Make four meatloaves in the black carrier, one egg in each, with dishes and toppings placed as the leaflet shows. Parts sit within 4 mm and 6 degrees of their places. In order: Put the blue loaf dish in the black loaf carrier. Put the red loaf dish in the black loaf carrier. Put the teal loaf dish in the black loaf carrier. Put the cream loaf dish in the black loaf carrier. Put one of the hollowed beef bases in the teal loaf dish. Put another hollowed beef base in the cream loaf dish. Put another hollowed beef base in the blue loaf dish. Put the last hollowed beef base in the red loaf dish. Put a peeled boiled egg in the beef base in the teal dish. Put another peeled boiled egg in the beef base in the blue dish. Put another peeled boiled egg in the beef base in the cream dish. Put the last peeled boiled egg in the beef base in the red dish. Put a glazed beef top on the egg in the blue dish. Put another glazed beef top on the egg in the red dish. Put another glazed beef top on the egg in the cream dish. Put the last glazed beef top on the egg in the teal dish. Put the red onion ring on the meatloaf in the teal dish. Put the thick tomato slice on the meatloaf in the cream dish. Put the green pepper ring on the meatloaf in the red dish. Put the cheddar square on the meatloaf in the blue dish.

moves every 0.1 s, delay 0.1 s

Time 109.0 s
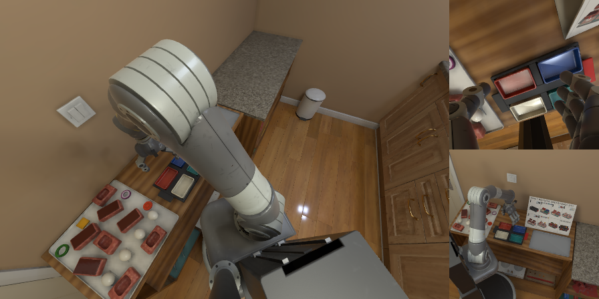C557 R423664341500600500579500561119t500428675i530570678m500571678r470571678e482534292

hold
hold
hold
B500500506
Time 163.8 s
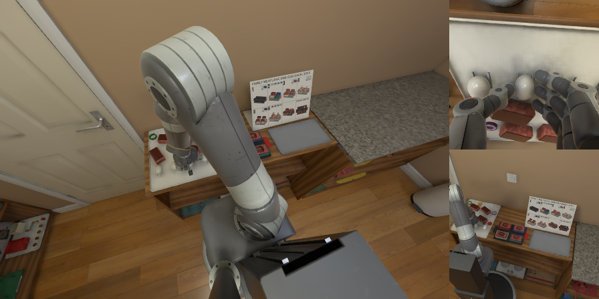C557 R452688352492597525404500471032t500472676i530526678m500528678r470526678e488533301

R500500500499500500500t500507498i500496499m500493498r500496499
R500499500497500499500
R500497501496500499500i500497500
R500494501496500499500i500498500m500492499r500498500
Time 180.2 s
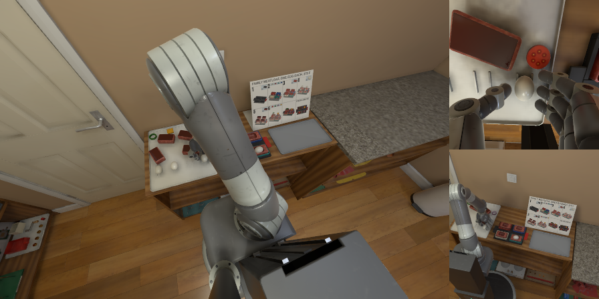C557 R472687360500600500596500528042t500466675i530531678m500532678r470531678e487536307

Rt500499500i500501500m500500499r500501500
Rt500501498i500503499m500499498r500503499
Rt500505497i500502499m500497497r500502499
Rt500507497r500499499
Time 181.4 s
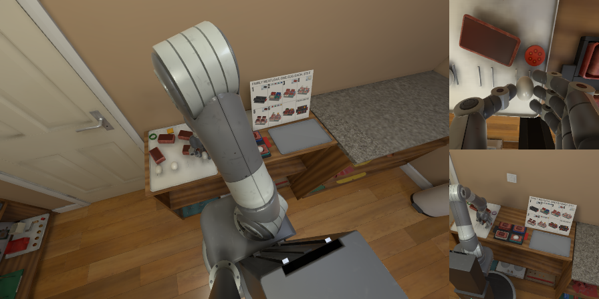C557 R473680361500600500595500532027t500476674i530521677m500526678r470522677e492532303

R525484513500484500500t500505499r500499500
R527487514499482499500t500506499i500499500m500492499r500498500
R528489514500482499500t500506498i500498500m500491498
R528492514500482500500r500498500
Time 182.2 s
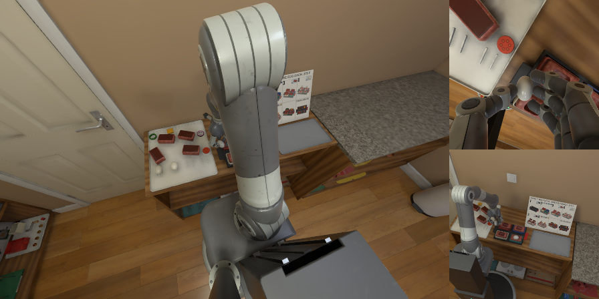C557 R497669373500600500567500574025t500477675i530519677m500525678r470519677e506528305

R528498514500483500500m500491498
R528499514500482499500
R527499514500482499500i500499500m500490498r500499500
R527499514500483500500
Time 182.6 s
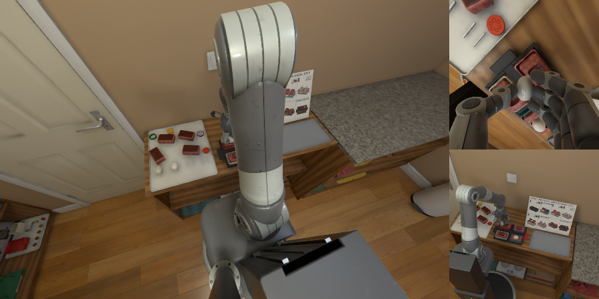C557 R509668379500600500544500590024t500478675i530518677m500525679r470518677e511529309

R528500515500483500500
R528501514500482500500
R527502514500482500500
R528503514501483499500
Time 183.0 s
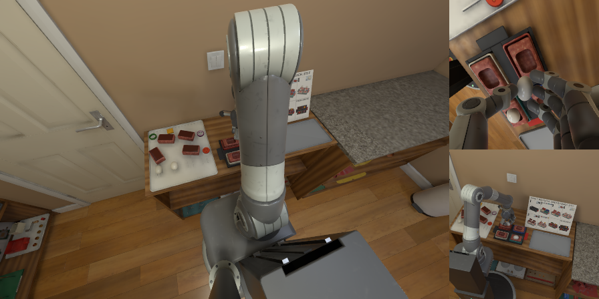C557 R521668385500600500518500598024t500478675i530518677m500525679r470517677e515530314

R528504514501483499500
R527505513500483500500
R524507512500484500500
R521508510500487500500
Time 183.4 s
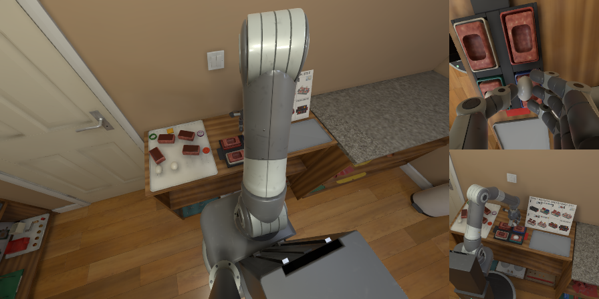C557 R532669391500600500494500600024t500478675i530518677m500525679r470517677e520533321

R517509509500489500500m500489497
R513510507501492500500
R508510504501495500500
R504508501
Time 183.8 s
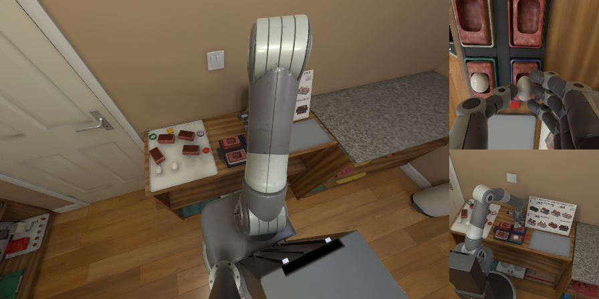C557 R542674395500600500473500596024t500478675i530518677m500524679r470517677e525536326

hold
hold
hold
R500503500500499499500
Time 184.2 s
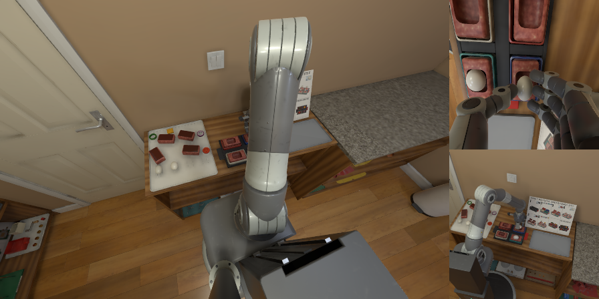C557 R543676396500600500471500596023t500478675i530518677m500524679r470517677e525537328

R500508500
R500511500
R500511500
R500508500
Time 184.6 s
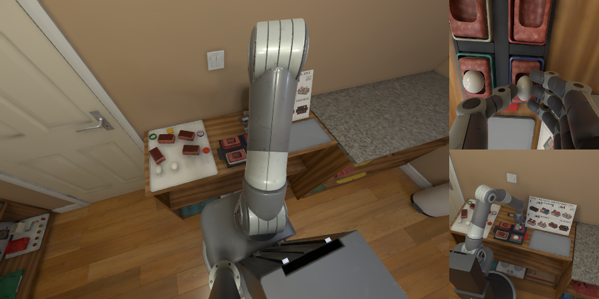C557 R543679396501600500471500596023t500478675i530518677m500524679r470517677e525538330

R500505500
R500502500
hold
hold
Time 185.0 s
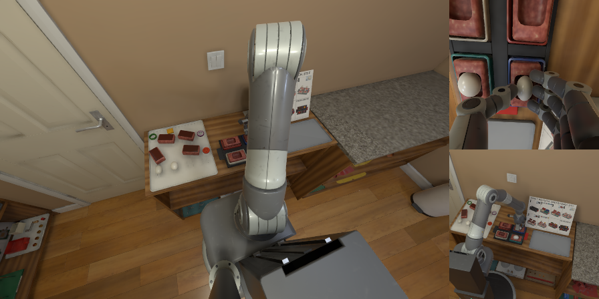C557 R543682396501600500471500596023t500478675i530518677m500524679r470517677e525540331

Rt500503499m500494498
R500500500500501500500t500501500m500499500
Rt500498500i500502500m500502500r500502500
hold
hold
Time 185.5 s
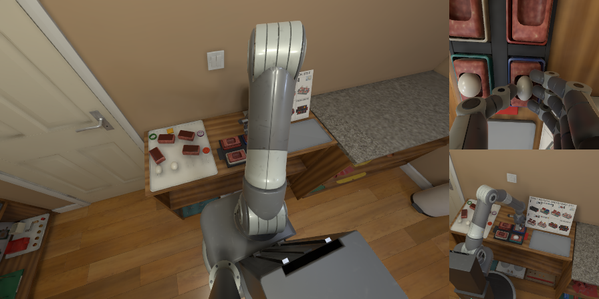C557 R543682396501600500471500596025t500476675i530518677m500525679r470518677e525540331

hold
hold
Rt500492501i500510501m500508500r500510501
Rt500489501i500512501r500512501
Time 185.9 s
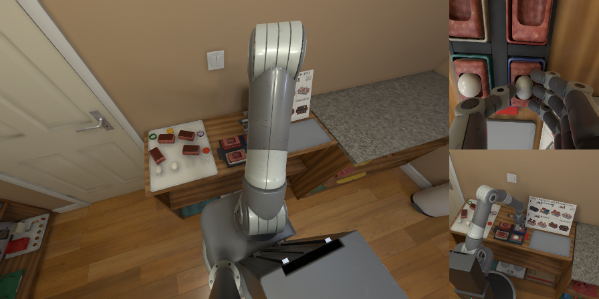C557 R543682396501600500471500596027t500475675i530519677m500526679r470519677e525540331

Ri500511501m500508499r500511501
Rt500495500m500504499
Rt500498500m500500499r500503500
Rm500499500
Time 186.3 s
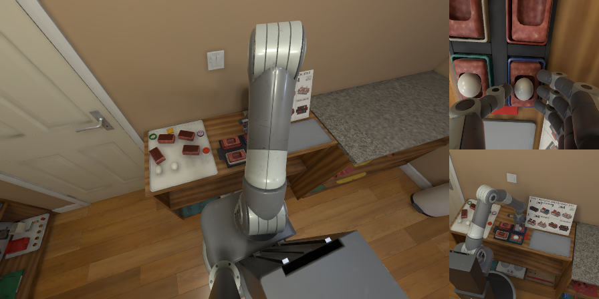C557 R543682396501600500471500596044t500466676i530531678m500534678r470531678e525540331

Ri500501500
hold
R500499500
R500493500
R500487500
R500489499
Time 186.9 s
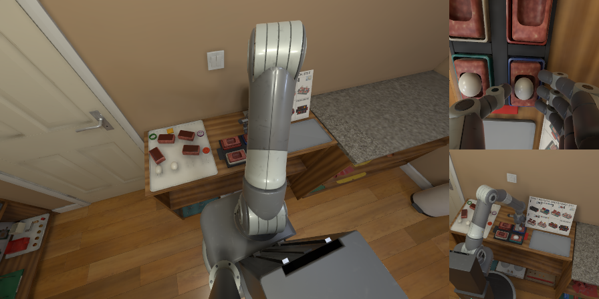C557 R543681396501600500471500596044t500466676i530532678m500533678r470532678e525539330

hold
R500500500499501501500
hold
R500500500500500500500
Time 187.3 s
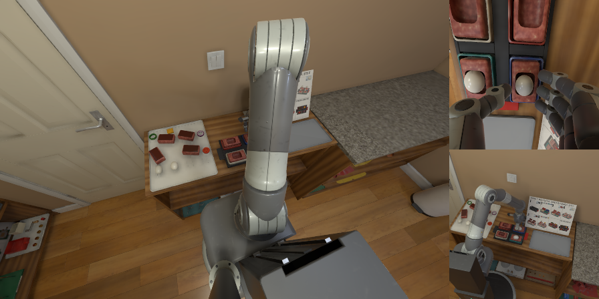C557 R543678396500600500472500596044t500466676i530532678m500533678r470532678e525538329

hold
R500500500t500504500i500496500m500496500r500496500
R501500500t500512500i500489500m500488500r500489500
R502500501i500489500m500488500r500489500
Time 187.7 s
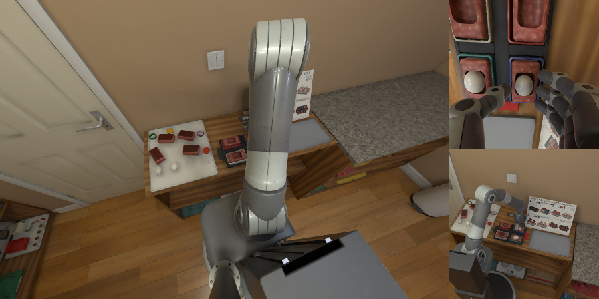C557 R543678396500600500472500596043t500466676i530532678m500532678r470532678e525538329

R502500501t500512500i500488500m500488500r500489500
R502500501t500502500i500499500m500499500r500499500
R502499501t500505498i500497499m500497499r500497499
Rt500501500i500500501m500499500r500501500
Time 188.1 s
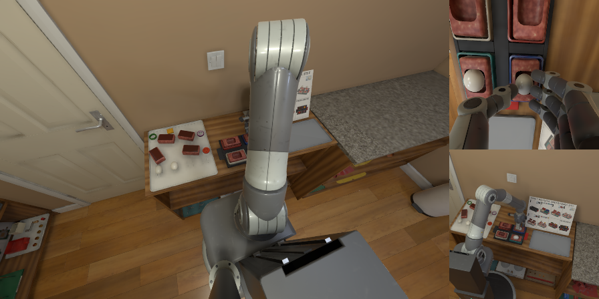C557 R543678396500600500472500596018t500478676i530520678m500520678r470520678e526538329

R501500501t500504499i500497500m500496499r500498500
R502500501t500506498i500496499m500496499r500496499
R502500501t500501501i500497500m500498501r500498501
R502500501t500500501i500499500m500500501r500501500
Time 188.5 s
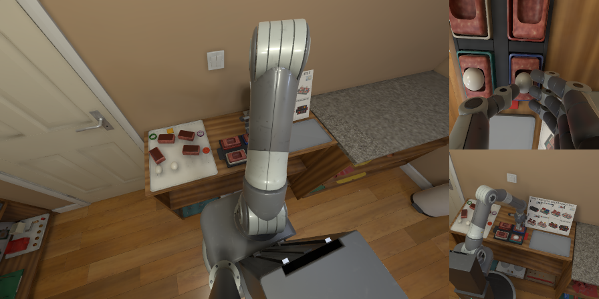C557 R544678397500600500472500596013t500481675i530518678m500518677r470519678e526538329

Rt500502500i500498500m500499500r500499500
Rt500500501i500499500r500499500
Rt500499501i500500501m500499500
Ri500501501m500501501
Rt500499500i500501500m500501500r500499500
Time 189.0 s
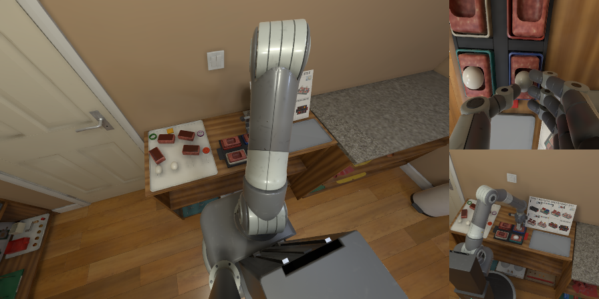C557 R545678397500600500472500596012t500481676i530517679m500517678r470518678e526538330

R500501500
R500504500
R500505500
R500505499
R498503499
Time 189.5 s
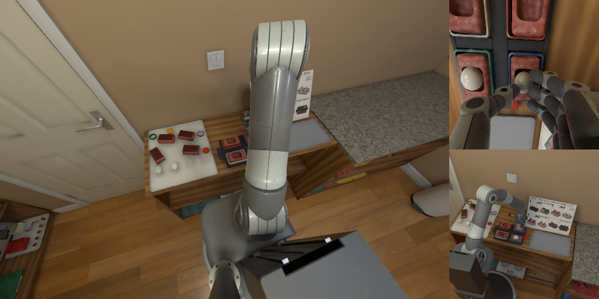C557 R545679397500600500472500596013t500481676i530517678m500517678r470517678e526539331

R496501499
R495500499
R495500498
R496500498
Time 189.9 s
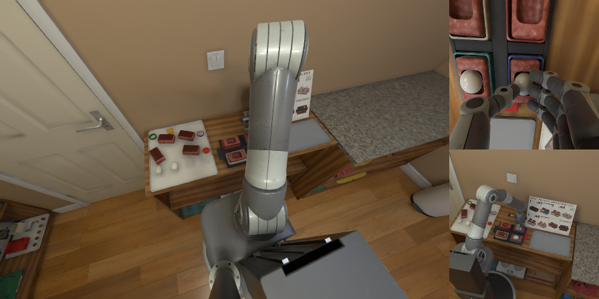C557 R543680396500600500472500596013t500481676i530517678m500517678r470517678e526539331

R496500499m500500501
R497499499
R499497499
R501492500
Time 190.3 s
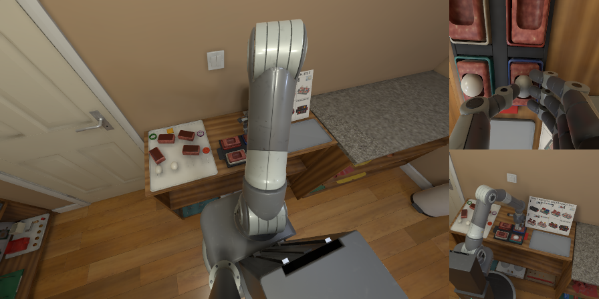C557 R541679396500600500472500596013t500481676i530517678m500518678r470517678e525539330

R501488500
R500487500
R499488500
R500492500
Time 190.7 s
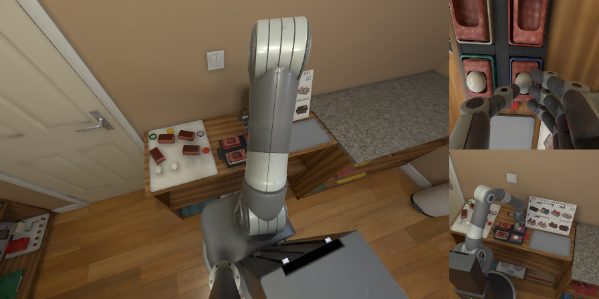C557 R542675396500600500472500596013t500481676i530517678m500517679r470517678e525537327

hold
hold
hold
R496495498500498500500t500491500i500508500m500508499r500509500
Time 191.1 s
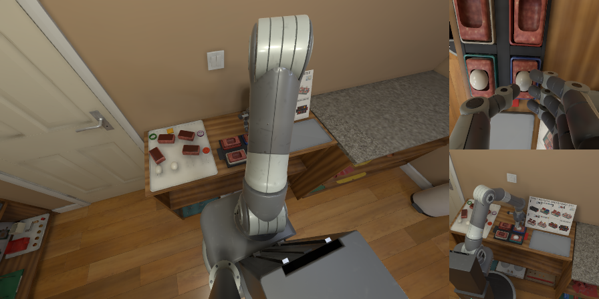C557 R542673396500600500472500596013t500481676i530517678m500517679r470517678e525536326

R491490496500496500500t500483500i500517500m500517499r500517500
R482488493500494500500
R475489489500490500500
R468491486500487500500
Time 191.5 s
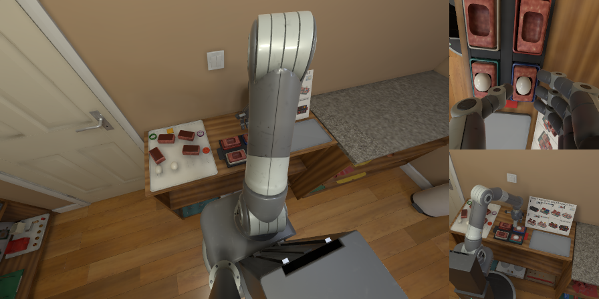C557 R536669393500600500465500593041t500467676i530532678m500532678r470532678e524534322

R462492483500485500500
R458493482499483500500
R456495481499482500500
R456497481500482500500
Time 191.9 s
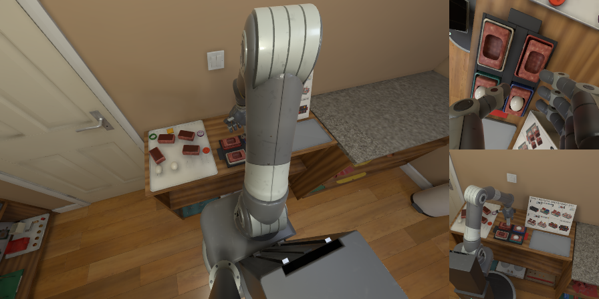C557 R519665386500600500443500582047t500464676i530534678m500534678r470534678e520530314

R456497481500482500500
R456498481499482500500
R456499481499482501500
R456500481500482501500
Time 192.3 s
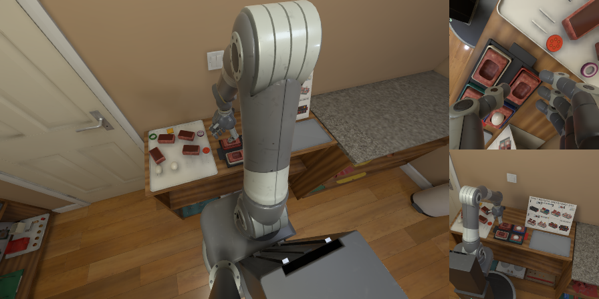C557 R499665377501600500422500563047t500464676i530534678m500534678r470534678e516528308

R456501481500482500500
R456502481499482500500
R456503481499482501500
R457503481500482501500
